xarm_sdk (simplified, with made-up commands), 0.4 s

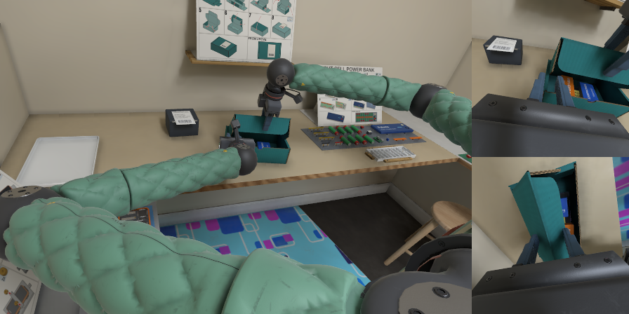R 810 -219 147, 22 -10 -97, -86 46 -24, 48. L 809 -83 112, 87 -44 -21, -45 -89 -2, 22. Base. Camera 122 426 600, 66 -51 -56, -54 -83 13
right.set_servo_cartesian([809.9, -219.1, 146.7, -166.0, 0.8, -117.8])
right.set_gripper_position(369)
left.set_servo_cartesian([809.0, -82.9, 111.6, -175.3, -77.6, -31.3])
left.set_gripper_position(172)
base.move(0.0, 0.0, 0.0)

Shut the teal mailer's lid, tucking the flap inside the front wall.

right.set_servo_cartesian([795.4, -211.7, 114.0, -149.0, 0.4, -117.4])
right.set_gripper_position(366)
left.set_servo_cartesian([841.3, -60.9, 112.4, -131.3, -66.7, -76.4])
left.set_gripper_position(170)
